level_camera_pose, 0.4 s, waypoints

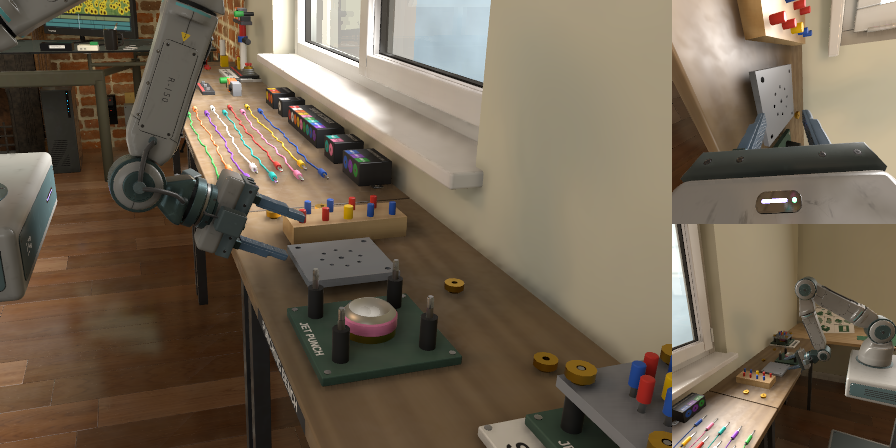R -65 360 908, 87 42 26, 40 -91 12, 52. Base. Camera 428, 1 35 94, 100 -2 0
R484590477587542526540409512052 B500500500

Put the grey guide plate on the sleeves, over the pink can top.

R488597478587542527540409512052
